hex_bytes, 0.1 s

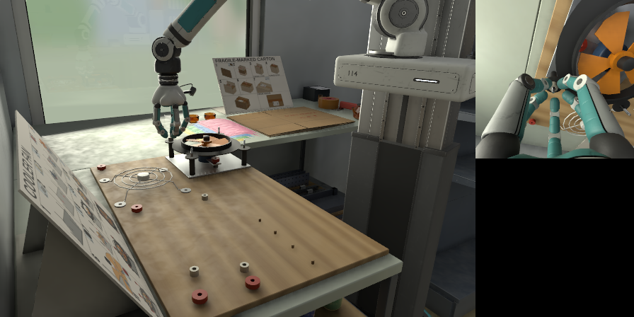R -207 319 1147, 0 100 0, -8 0 -100, 27, tips 0 -21 146, 20 -6 146, 13 17 146, -12 17 147, -20 -7 147. Base. Camera 1243, 0 33 94, 100 -1 0

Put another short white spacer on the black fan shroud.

84C88C7898007FF7D5D4C800800800800800800800800800800800800800800800800800800
